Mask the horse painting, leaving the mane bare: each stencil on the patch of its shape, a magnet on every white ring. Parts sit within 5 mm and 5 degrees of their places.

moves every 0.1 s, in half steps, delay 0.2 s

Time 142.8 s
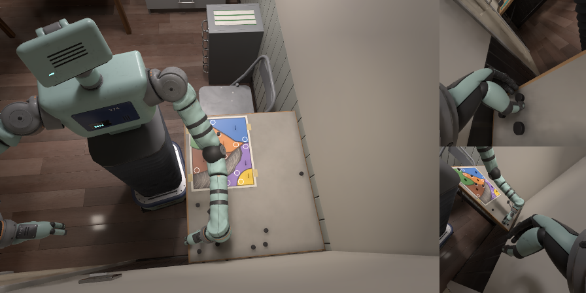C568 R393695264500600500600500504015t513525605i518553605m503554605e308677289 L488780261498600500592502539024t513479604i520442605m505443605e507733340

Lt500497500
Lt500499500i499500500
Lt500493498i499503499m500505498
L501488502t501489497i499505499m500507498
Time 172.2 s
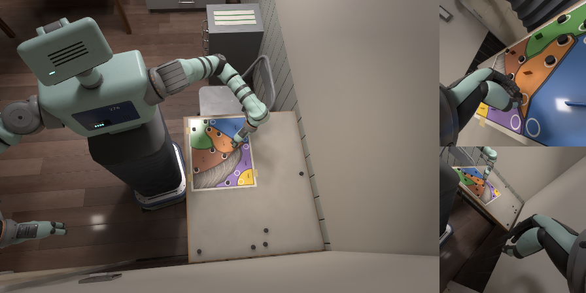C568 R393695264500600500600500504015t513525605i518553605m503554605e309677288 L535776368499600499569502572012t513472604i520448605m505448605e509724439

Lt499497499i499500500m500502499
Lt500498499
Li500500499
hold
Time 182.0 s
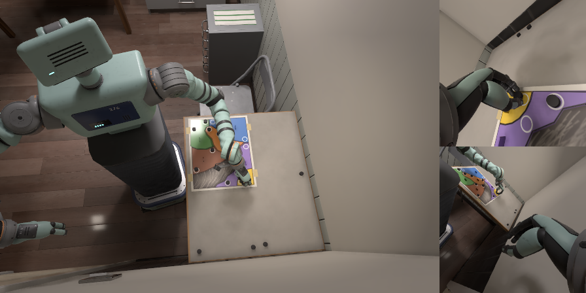C568 R393695264500600500600500504015t513525605i518553605m503554605e309677288 L539777322502600499427502568014t513473604i520446605m505447605e507746410

L498504501t501491498i499504499m500504499
L501502502t502485495i499507498m499507497
L501502502t501489497i499505499m500505498
Lt500497499i500502499m500501499
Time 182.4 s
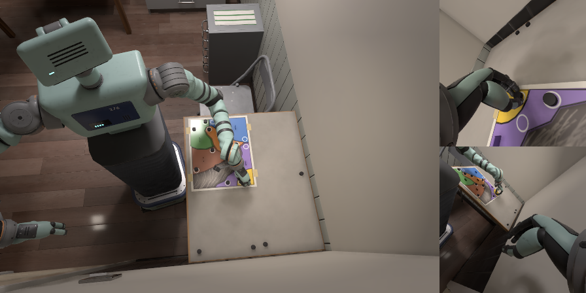C568 R393695264500600500600500504015t513525605i518553605m503554605e309677288 L539779322502600499426502567012t513472604i520447605m506448605e506747410

Lt500502500i500500499m500499500
Lt500503500i500499500m500498500
Lt500503500i500498500m500497500
Lt500503500i500497500m500497500
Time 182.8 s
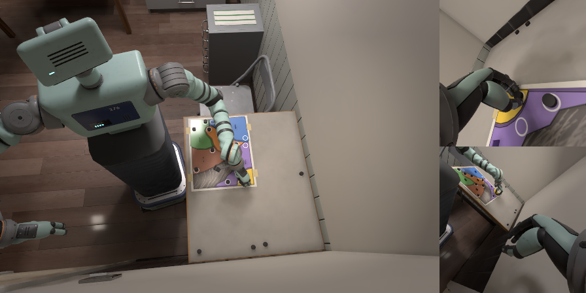C568 R393694264500600500600500504015t513525605i518553605m503554605e309677288 L539780322502600499426502567014t513473604i520446605m505447605e506747410

Lt500503500m500496500
Lt500503500
hold
hold
hold
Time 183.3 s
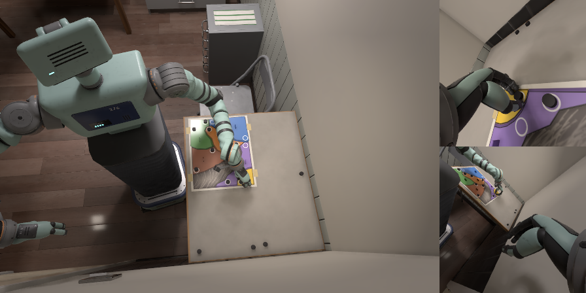C568 R393695264500600500600500504015t513525605i518553605m503554605e309677288 L539780322502600499426502567023t513478604i520443605m505442605e506747410

hold
L498488501
L500478500t500503500i500498500m500498500
L503468491498498501500
L507462478498494501500
L515466458498492501500
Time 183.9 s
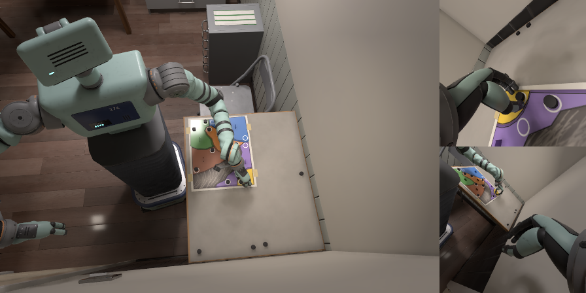C568 R393695264500600500600500504015t513525605i518553605m503554605e309677288 L539778322502600499426502567024t512479604i520442605m505442605e506747410

L522474439498488501500
L528482423497486502500
L531488411497484502500
L535492402496482501500
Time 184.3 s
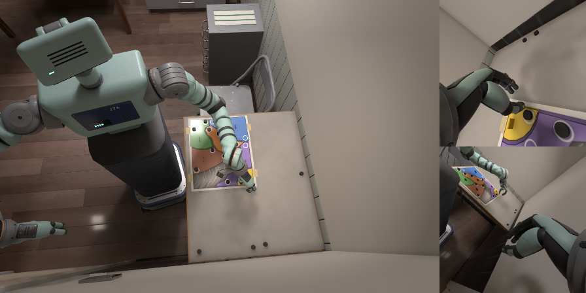C568 R393695264500600500600500504015t513525605i518553605m503554605e309677288 L543771313501600498422502562028t512481604i520441605m505440605e509748398

L534492397496482501500
L536494396494484502500
L537496395494484502500
L537498395496482501500
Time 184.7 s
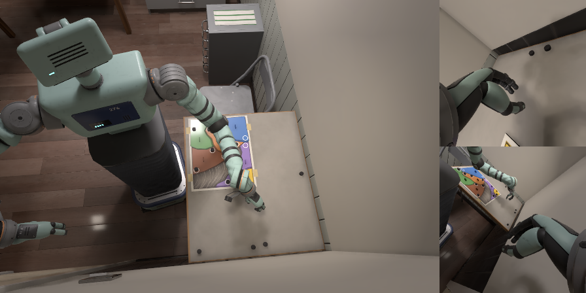C568 R393695264500600500600500504015t513525605i518553605m503554605e309677288 L550770291499600496414501552028t512481604i520440605m505440605e511746374

L535500399494484499500
L530508412494486499500
L524514433494488499500t500498500i500501500m500502500
L517514454496492498500t501497500m500501500
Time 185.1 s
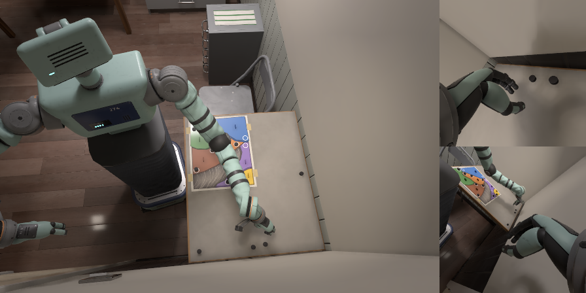C568 R393695264500600500600500504015t513525605i518553605m503554605e309677289 L559770267498600493409501540028t512481604i520440605m505440605e513736350

L513512472497494499500t501492499i499503500m500503499
L507506488t500500501i500499500m500500501
L501500497t500498500i500501500m500501500
Lt500501500i500499500
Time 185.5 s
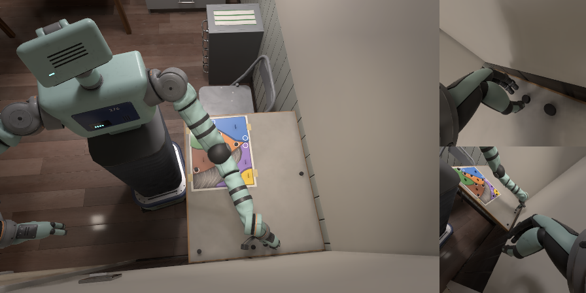C568 R393695264500600500600500504015t513525605i518553605m503554605e308677289 L563774255498600491406501534024t513478604i520442605m505442605e512725336

Lt500502500m500499500
Lt500504500i500499500m500498500
hold
hold
hold
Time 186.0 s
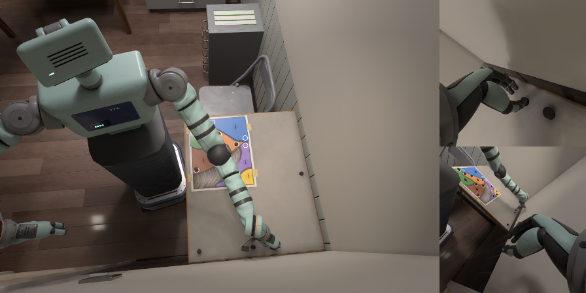C568 R393695264500600500600500504015t513525605i518553605m503554605e308677289 L563774255498600490406502533025t513479604i520441605m505441605e512724335

hold
hold
L501496504
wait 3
L499518506
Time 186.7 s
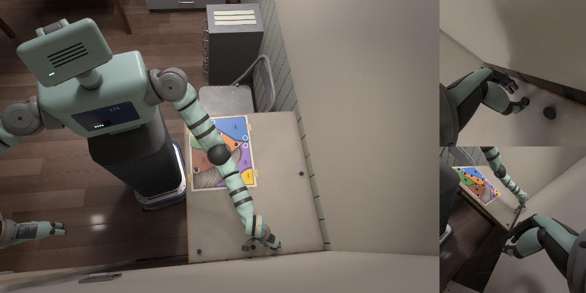C568 R393695264500600500600500504015t513525605i518553605m503554605e308677289 L564774255498599490406502533028t513481604i520441605m505440605e512724335

L499536506t500497500i500501500m500502500
L498530504t500495500i500504500m500505500
L498516504
Lt500496500i500504500m500505500
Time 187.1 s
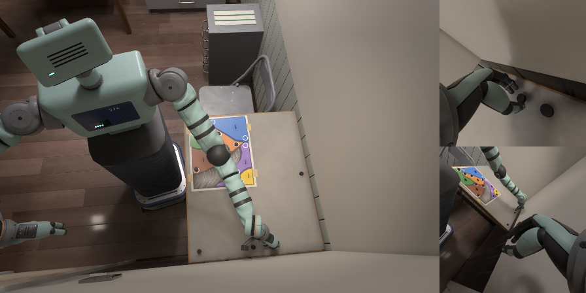C568 R393695264500600500600500504015t513525605i518553605m503554605e308677289 L564779255498599490406502533026t513480604i520441605m505441605e511724335

Lt500497500i500504500
Li500501500m500501500
Lt499500500i500501500m500501500
Lt500498500m500501500
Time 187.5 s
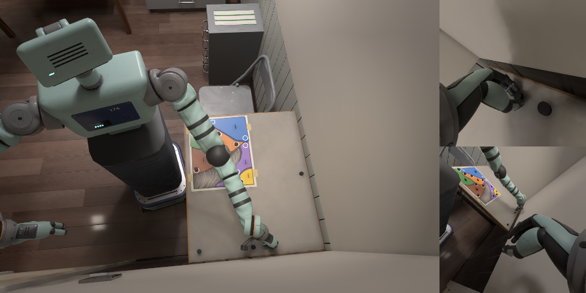C568 R393695264500600500600500504015t513525605i518553605m503554605e308677289 L563781255498600490406502533016t513475604i520446605m505447605e511723334

L499488503t501493498i499504499m500504499
L499478506t501491497i499505499m500505498
L497466517t501491497
L495456532t501491497i499505498m500504498e514530541
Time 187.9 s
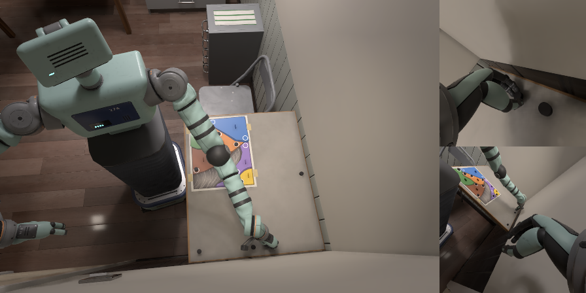C568 R393695264500600500600500504015t513525605i518553605m503554605e308677289 L564780255498600490406502533013t513473604i520447605m505448605e511724335

L493460553t501490497i499506498m500505498e516542559
L489472573t501488497i499507498
L486482594t501487496m499506498
L485486609t501486495
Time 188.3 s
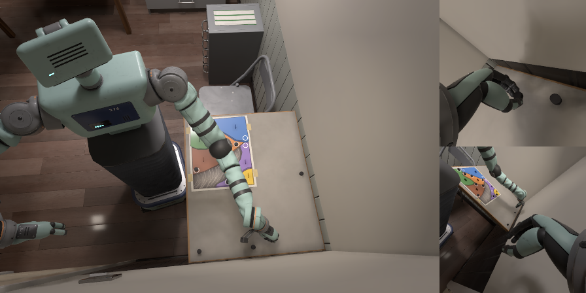C568 R393695264500600500600500504015t513525605i518553605m503554605e308677289 L562772264499599490406502533012t513473604i519447605m506449604e513731344

L483492621i499508497m499507497
L482496626t501489497i499508498m500506498e489542612
L481496629t501490497i499507498e487532613
L483498628t500491497m500505498e481526612
